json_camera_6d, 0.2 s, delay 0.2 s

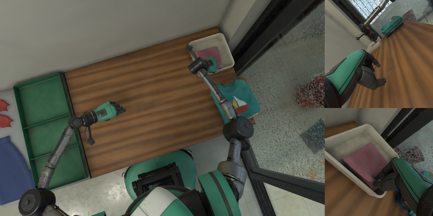R 232 -212 1179, -4 19 98, 88 -46 12, 0, tips 15 36 126, 16 53 126, 7 44 65, -10 42 57, -22 41 52. L -209 23 1081, 35 -6 94, -85 40 34, 21, tips 15 -21 125, 15 -72 125, 6 -43 75, -10 -40 66, -22 -39 60. Base. Camera 1164, 0 -17 -99
{"right": {"position": [0.232, -0.212, 1.179], "rotation": [-0.473, -0.868, 0.153, 0.880, -0.458, 0.123], "gripper": 0.000, "thumb": [0.015, 0.036, 0.126], "index": [0.016, 0.053, 0.126], "middle": [0.007, 0.044, 0.065], "ring": [-0.010, 0.042, 0.057], "little": [-0.022, 0.041, 0.052]}, "left": {"position": [-0.209, 0.023, 1.081], "rotation": [0.395, 0.914, -0.091, -0.850, 0.401, 0.342], "gripper": 0.021, "thumb": [0.015, -0.021, 0.125], "index": [0.015, -0.072, 0.125], "middle": [0.006, -0.043, 0.075], "ring": [-0.010, -0.040, 0.066], "little": [-0.022, -0.039, 0.060]}, "base": [0.000, 0.000, 0.000]}

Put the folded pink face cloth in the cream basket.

{"right": {"position": [0.233, -0.213, 1.183], "rotation": [-0.481, -0.863, 0.157, 0.876, -0.467, 0.117], "gripper": 0.001, "thumb": [0.016, 0.050, 0.122], "index": [0.018, 0.042, 0.123], "middle": [0.007, 0.045, 0.065], "ring": [-0.011, 0.042, 0.057], "little": [-0.021, 0.041, 0.052]}, "left": {"position": [-0.209, 0.023, 1.081], "rotation": [0.395, 0.914, -0.091, -0.850, 0.401, 0.342], "gripper": 0.022, "thumb": [0.015, -0.021, 0.125], "index": [0.015, -0.072, 0.125], "middle": [0.006, -0.043, 0.075], "ring": [-0.010, -0.040, 0.066], "little": [-0.021, -0.039, 0.059]}, "base": [0.000, 0.000, 0.000]}
